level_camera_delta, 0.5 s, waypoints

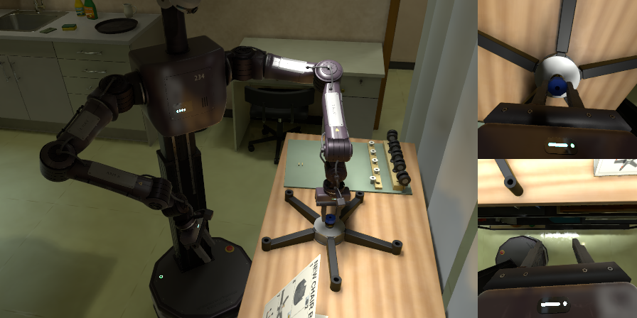R -139 1038 965, 43 90 -6, -15 0 -99, 60. L 277 1042 1108, 0 100 0, -100 0 2, 35. Base. Camera 1127, -2 58 82, 100 4 0

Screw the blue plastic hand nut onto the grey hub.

R607498555497504482500 L500501500501580499465 B500500500
